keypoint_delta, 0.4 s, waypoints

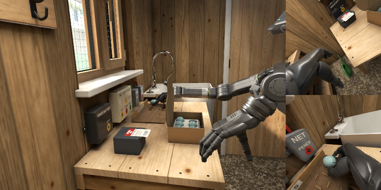R 79 377 1469, -79 59 16, 13 -9 99, 23, tips 15 19 124, 15 72 126, 6 43 74, -10 40 66, -21 39 60. L 217 291 495, 0 100 0, 97 0 -24, 96, tips 15 12 123, 21 -106 124, 4 -106 125, -13 -107 122, -28 -104 102. Base. Camera 1209, -1 21 98, 100 5 0

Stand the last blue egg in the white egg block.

R504494498502499515498501485t500509499i501492498m501500497r500500497l501500497 L500500500500500499500500499 B500499500
